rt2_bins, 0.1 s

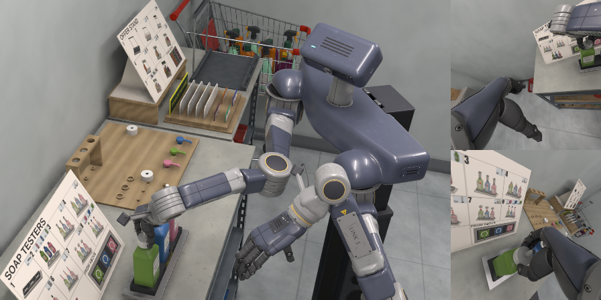R 546 22 188, 0 -1 -100, 17 -99 1, 34, tips 14 21 124, 24 71 125, 6 71 125, -10 42 56, -22 42 51. L 349 351 380, 0 0 -100, -100 0 0, 96, tips 15 12 123, 21 -106 124, 4 -106 125, -13 -107 122, -28 -104 102. Base. Camera 745 1159 1286, -27 -77 -57, -95 29 6

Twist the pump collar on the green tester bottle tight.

0 128 128 128 128 128 128 204 128 128 128 128 128 128 128 128 128 128 128 128 128 128 128 128 128 128 128 128 128 0 128 128 128 128 128 128 128 128 128 128 128 128 128 128 128 128 128 128
